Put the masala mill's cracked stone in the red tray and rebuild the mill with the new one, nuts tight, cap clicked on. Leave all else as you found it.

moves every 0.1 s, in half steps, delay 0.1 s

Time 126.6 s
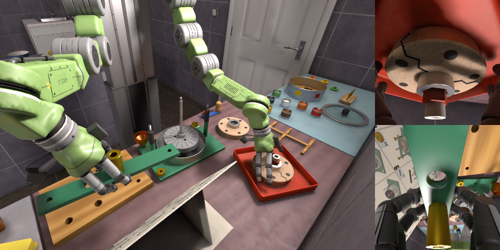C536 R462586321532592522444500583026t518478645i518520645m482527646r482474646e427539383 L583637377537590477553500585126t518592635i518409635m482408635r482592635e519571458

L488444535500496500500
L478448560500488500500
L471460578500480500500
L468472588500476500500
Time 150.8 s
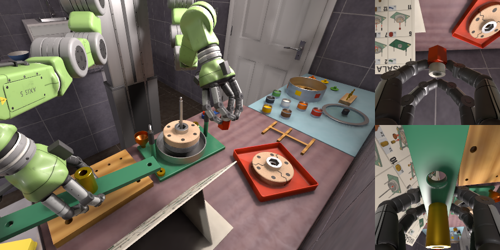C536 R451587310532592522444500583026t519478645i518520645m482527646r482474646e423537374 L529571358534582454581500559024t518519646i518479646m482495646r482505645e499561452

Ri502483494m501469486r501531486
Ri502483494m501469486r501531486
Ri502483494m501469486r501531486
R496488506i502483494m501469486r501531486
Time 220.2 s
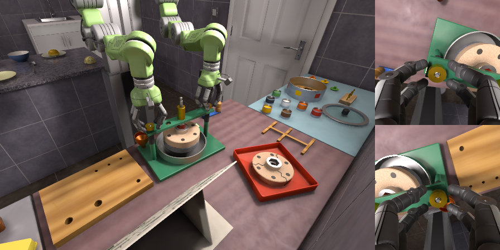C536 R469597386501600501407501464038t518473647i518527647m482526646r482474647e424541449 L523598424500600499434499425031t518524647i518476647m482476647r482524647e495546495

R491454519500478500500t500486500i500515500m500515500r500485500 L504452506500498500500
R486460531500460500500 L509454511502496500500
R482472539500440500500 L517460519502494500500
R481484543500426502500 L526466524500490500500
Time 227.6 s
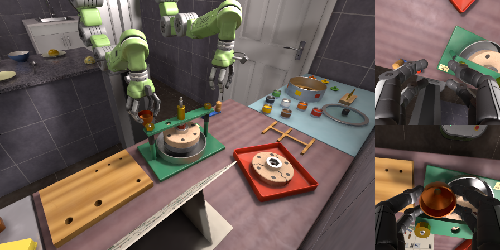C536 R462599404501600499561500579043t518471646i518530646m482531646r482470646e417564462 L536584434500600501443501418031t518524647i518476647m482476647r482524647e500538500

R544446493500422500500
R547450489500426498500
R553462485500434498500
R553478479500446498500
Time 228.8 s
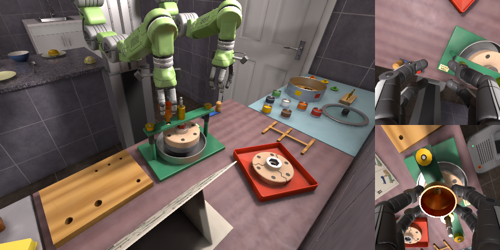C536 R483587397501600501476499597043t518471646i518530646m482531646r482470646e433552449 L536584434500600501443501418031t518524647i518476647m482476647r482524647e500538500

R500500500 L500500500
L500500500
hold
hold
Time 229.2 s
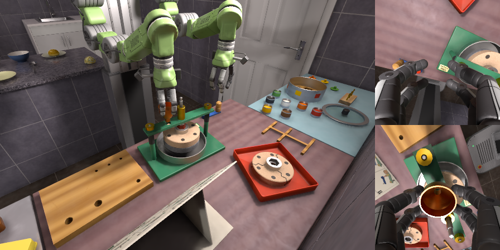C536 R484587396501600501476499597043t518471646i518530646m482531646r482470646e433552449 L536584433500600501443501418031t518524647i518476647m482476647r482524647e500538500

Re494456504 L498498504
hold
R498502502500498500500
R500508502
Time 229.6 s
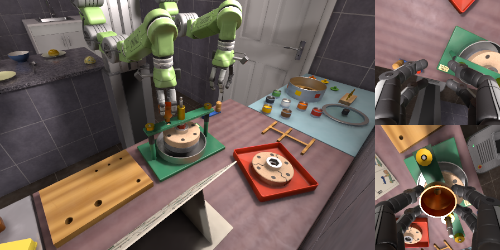C536 R483587397501600501476499597043t518471646i518530646m482531646r482470646e433552449 L536584433500600501443501418031t518524647i518476647m482476647r482524647e500538500

R500512502
R500514502
R498516502
R496514504
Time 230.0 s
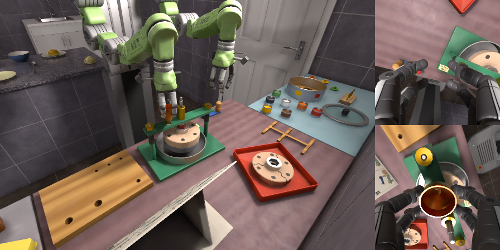C536 R484590396501600501475499597043t518471646i518530646m482531646r482470646e433555449 L536584433500600501443501418031t518524647i518476647m482476647r482524647e500538500

R498514504
R498516502
R498510502
hold
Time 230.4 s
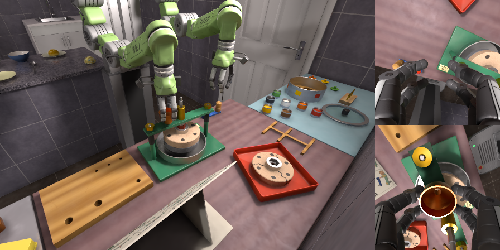C536 R483594396501600501475499597043t518471646i518530646m482531646r482470646e433557449 L536584433500600501443501418031t518524647i518476647m482476647r482524647e500538500

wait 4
L498498504
hold
hold
hold
Rt500505499i500492498m500491498r500508498
R498496504t500499500i500499500m500499500r500501500 L498498502
Ri500501500m500501500r500499500
Rt500499500i500502500m500502500r500499500
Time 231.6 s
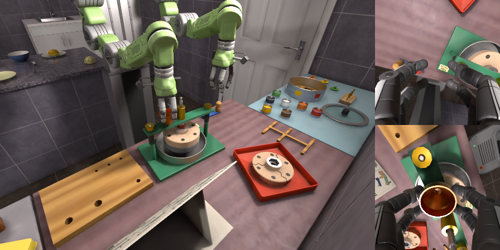C536 R483594397501600501475499597045t518470646i518531646m482532646r482469646e433557449 L536584434500600501443501418031t518524647i518476647m482476647r482524647e500538500

Rt500499500i500502500m500502500r500498500
R498494502t500498500i500503500m500503500r500498500
R498484502t500490500i500508500m500509500r500492500
R498474502t500490500i500508500r500492500
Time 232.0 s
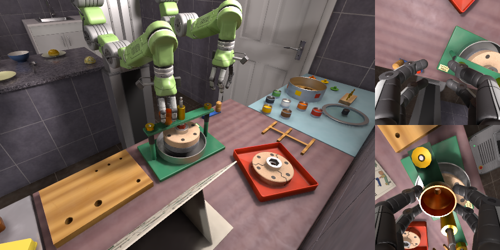C536 R483594397501600501475499597050t518468646i518534647m482535646r482467646e433556449 L536584434500600501443501418031t518524647i518476647m482476647r482524647e500538500

R498472502m500505500
R498476502
R498484502
Rr500499500
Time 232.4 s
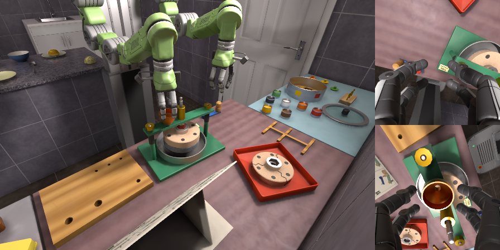C536 R483588396501600501475499597066t518459646i518541647m482542647r482459646e433553449 L536584434500600501443501418031t518524647i518476647m482476647r482524647e500538500

hold
hold
R505478512t500506500i500494500m500494500r500506500 L515490517
R512456523t500511500i500489500m500489500r500512500 L534482534498498500500
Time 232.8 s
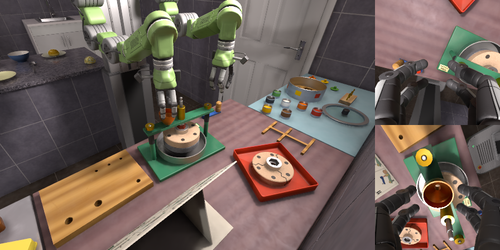C536 R484587397501600501475499597065t518459646i518540647m482541647r482460646e433551449 L537584434500600501443501418031t518524647i518476647m482476647r482524647e500538501

R525440545500502498500t500512500i500488500m500488500r500512500 L555476553498490500500
R536438564502504496500i500493500m500492500r500507500 L570474566500484500500
R540448570502504494500t500504499i500494499m500494499r500506499 L579476571500478500500
R540466568501504492500t500502500i500498500m500498500r500502500 L581480571500474500500
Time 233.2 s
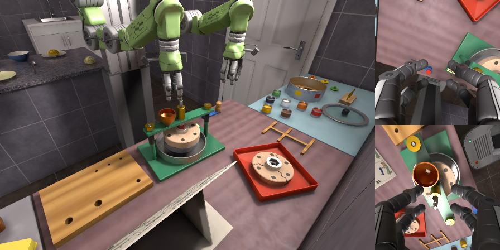C536 R491575408504600501477500597042t518471646i518529646m482529646r482471646e434542455 L551579447500600500452500412031t518524647i518476647m482476647r482524647e506535507

R542490567503506490500i500498500m500498500r500502500 L581486571500472500500
R543512571503506490500t500505500i500493499m500492499r500507499 L579492569502470498500
R543534573503506488500t500501500i500499500m500499500r500501500 L579498569502470498500
R543550573503508486500t500505499i500493499m500493499r500507499 L579502569500470500500
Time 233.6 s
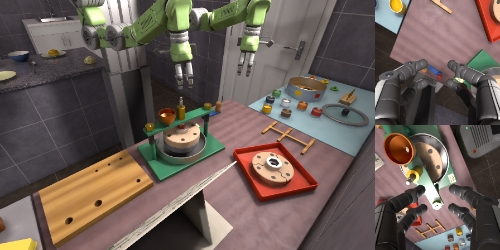C536 R500575422510599502481500598035t518474646i518525646m482525646r482475646e435543460 L567577460500600500470500405031t518524647i518476647m482476647r482524647e512534511

R541564572503510486500t500500501i500501501m500502501r500498501 L579508571500470500500
R538572568503510486500 L579514571500472498500
R538576566501508484500t500498501r500497501 L577520569500478498500
R538576566501508484500t500499500m500501500 L572524566500482498500
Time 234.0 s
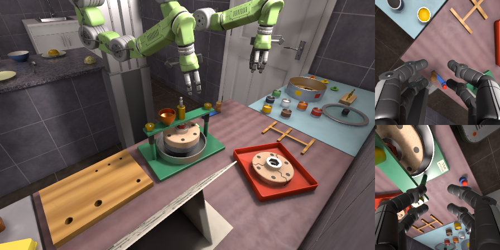C536 R509590437521598503488500599034t518475647i518525647m482525647r482475647e433556467 L585579475500600499491499400031t518524647i518476647m482476647r482524647e521535516

R536576566501508484500 L557522552500488498500
R536576564501508484500 L540516538
R536576564501508486500 L519506519
R536574566501508486500
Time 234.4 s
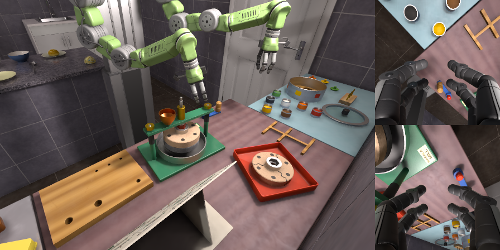C536 R520609453532595501495500600035t518474647i518525647m482525647r482474647e428570476 L597584486500600499498499400031t518524647i518476647m482476647r482524647e529536521

R538574566501506488500
R536572562501504490500
R531560552500504494500
R523542539
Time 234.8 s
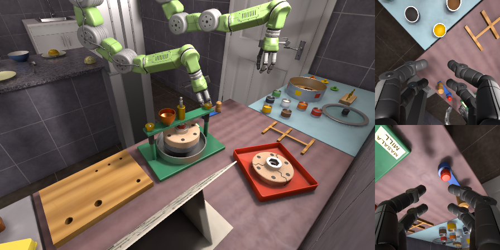C536 R528624466538593500499500600035t518474647i518525647m482526647r482474647e428575480 L597584485500600500498500400031t518524647i518476647m482476647r482524647e529536521

R511520521500500498500
R500506506 L496498500
hold
hold
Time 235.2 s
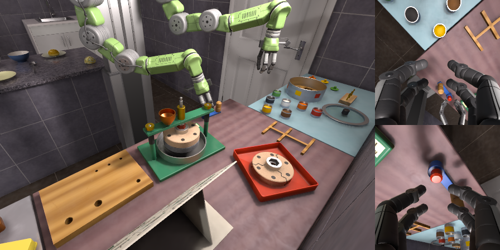C536 R530627468539592500499500600035t518474647i518525647m482526647r482474647e429575481 L597584485500600500498500400031t518524647i518476647m482476647r482524647e529536521

hold
L496498502500498500500
R498498498
hold
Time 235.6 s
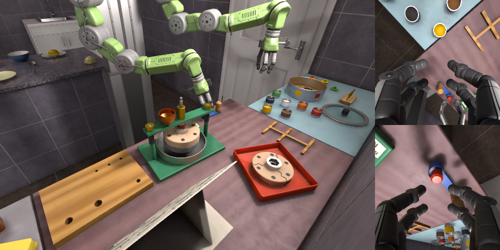C536 R530627468539592500499500600035t518474647i518525647m482526647r482474647e429575481 L597584486500600500498500400031t518524647i518476647m482476647r482524647e529536521

hold
L496498500
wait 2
R498510500e502512498
R498522500502500498500
R498528500
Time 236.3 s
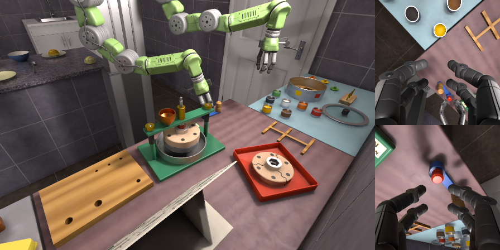C536 R530629468539592500499500600035t518474647i518525647m482526647r482474647e429577481 L597585486500600500498500400031t518524647i518476647m482476647r482524647e529537521

R498526500
R496522500 L496498500
R496514500
R496508500
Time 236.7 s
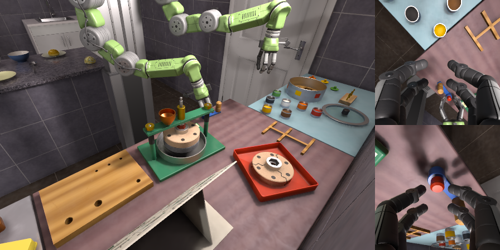C536 R530634468539592501499499600035t518474647i518525647m482526647r482474647e429578481 L597584486500600500498500400031t518524647i518476647m482476647r482524647e529537521

hold
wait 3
L496498498
L494498498
hold
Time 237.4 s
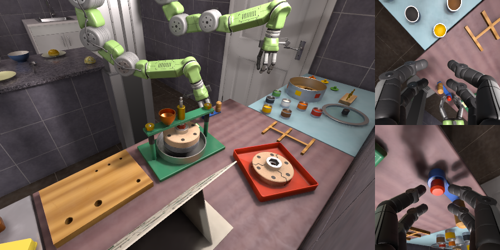C536 R530634468539592501499500600035t518474647i518525647m482526647r482474647e429578481 L597584485500600500498500400031t518524647i518476647m482476647r482524647e529537521

hold
hold
Rt500506500i500495500m500495500r500505500
R498500500
Rt500506500i500495500m500495500r500505500
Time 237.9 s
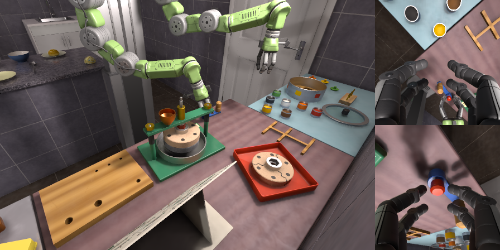C536 R530635468539592501499500600028t518479647i518522647m482522647r482477647e429578481 L597584485500600500498500400031t518524647i518476647m482476647r482524647e529537521

Rt500506500i500494500m500495500r500505500
Rt500506500i500495500m500495500r500505500
Rt500503500i500494500m500495500r500505500 L496496500
Rt500500499i500499499m500495500r500506500
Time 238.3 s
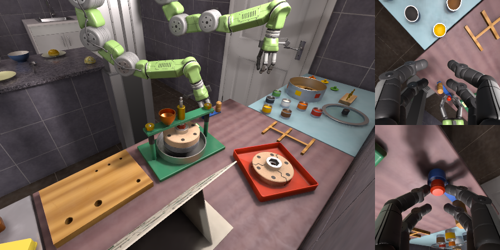C536 R530635468539592501499500600020t518483648i518519648m482517647r482483647e429578481 L597584485500600500498500400031t518524647i518476647m482476647r482524647e529537521

Rm500495500r500505500
Rm500495500r500506500
Rm500495500r500506500
Rm500495500r500506500
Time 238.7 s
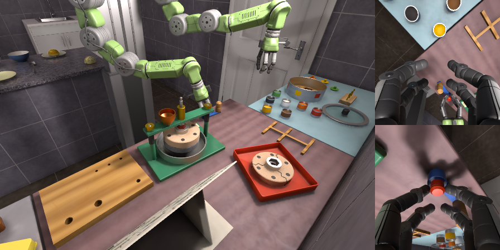C536 R530635468539592501499500600022t518482647i518519647m482512647r482488647e429578481 L597584485500600500498500400031t518524647i518476647m482476647r482524647e529537521

Rm500495500r500506500
Rm500495500r500505500
Rt500502499i500497499m500498499r500503498
Rt500505498i500492497m500493496r500507496
Rt500509497i500487496m500489494r500512494
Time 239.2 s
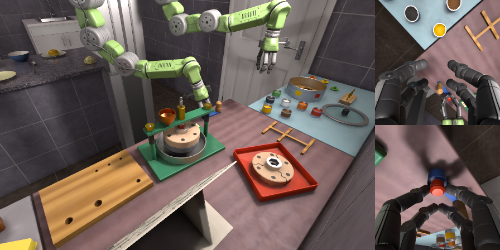C536 R530635468539592501499500600021t518482646i518519647m482508647r482494647e429578481 L597584485500600500498500400031t518524647i518476647m482476647r482524647e529537521

Rt500509497i500486495m500488494r500512494
Ri500487496
Rt500509497
hold
L494498500t500503500i500497500m500497500r500502500
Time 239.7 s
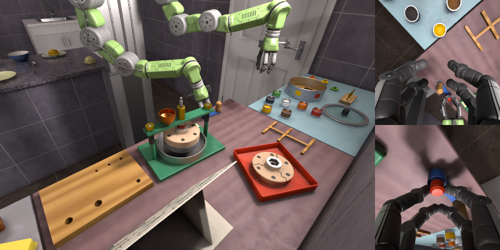C536 R530635468539592501499500600019t518483646i518518646m482507646r482495646e429578481 L597584485500600500498500400031t518524647i518476647m482476647r482524647e529537521

R496486502 L478504495500502500500r500503500
R496470500 L455510489502504500500
R491454489 L431520484504512500500
R482444473 L413528482504520500500
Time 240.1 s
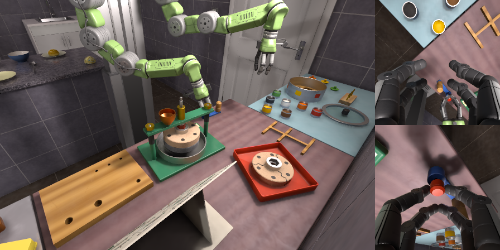C536 R530632468539592501499499600019t518483646i518518646m482507646r482495646e428578481 L593586484500600500497500400037t518526647i518474647m482474647r482526647e526539521

R469438452500506502500 L406534478506526500500
R460436434500512504500 L410538478508532499500
R455438427501516508500 L419540481510534499500
R451440425501518508500 L425542483508534499500
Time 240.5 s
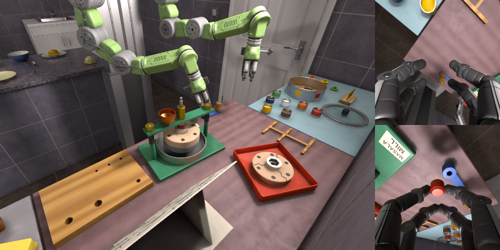C536 R523617456538593499505499600019t518483646i518518646m482507646r482495646e426574477 L572594479502600505475505403037t518527647i518473647m482473647r482527647e509547522

R447440427501522510500 L429542482508534497500
R443440429501524510500 L431542484508534497500
R440442432501526510500 L433542486508534497500
R438442432501528512500 L435546486506534496500
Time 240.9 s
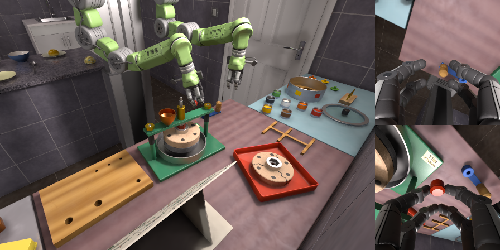C536 R511605441532595494521499598019t518483646i518518646m482507646r482495646e424570474 L557603476506599510452512413037t518527647i518473647m482473647r482527647e498553524

R436442434503528512500 L435548484506534496500
R434442436503530512500 L433552484506532496500
R432444436505530512500 L431556484506532496500
R432444436505530512500 L429562484506532496500
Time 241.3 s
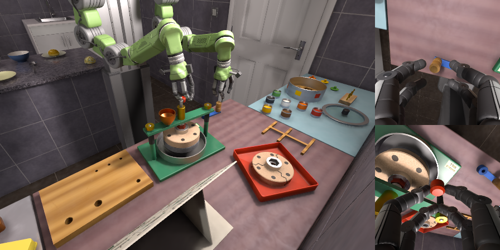C536 R498593426522597490541500591019t518483646i518518646m482507646r482495646e423562469 L543614472513598513432518429037t518527647i518473647m482473647r482527647e489560527

R428454438505532512500 L429566484504530496500
R422466439505530512500 L431566486504526496500
R420480441507528510500 L443554490502516496500
R418490443507528510500 L459538493
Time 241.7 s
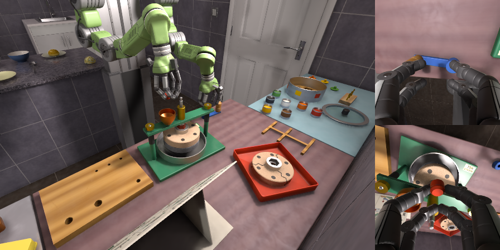C536 R481584413513599491560500580019t518483646i518518646m482507646r482495646e420554465 L529628469519597513419523445037t518527647i518473647m482473647r482527647e482566530

R414504445507528510500 L480520497
R412514445506528508500 L494506498
R410526448506526508500e479508481
R413534451506524508500e481518479 Le502502498
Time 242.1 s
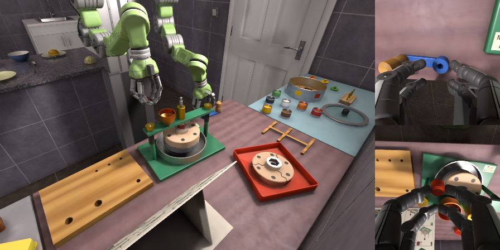C536 R463586400506600495576499566019t518483646i518518646m482507646r482495646e416552461 L525632467519597513419523446037t518527647i518473647m482473647r482527647e482567530

R413540455504522508500
R415544457504520506500 L498498504
R417550461504516504500e477516487
R422550465502514504500
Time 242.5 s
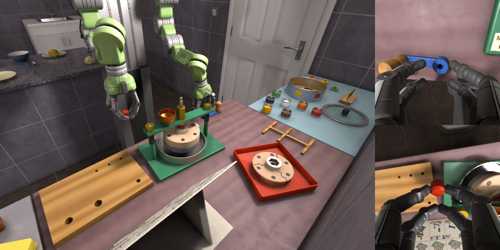C536 R444595390501600499585499553019t518483646i518518646m482507646r482495646e411556457 L525632468519597513419523446037t518527647i518473647m482473647r482527647e482567530

R436544472
R453534481
R475518492
hold
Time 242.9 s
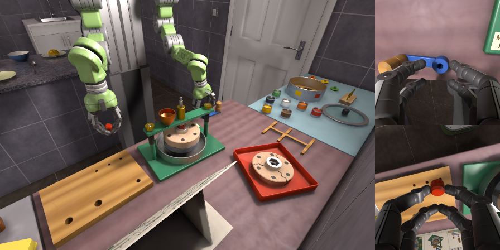C536 R432604385500600500587500549019t518483646i518518646m482507646r482495646e408560455 L525632468519597513419523446037t518527647i518473647m482473647r482527647e482567530

hold
hold
hold
hold
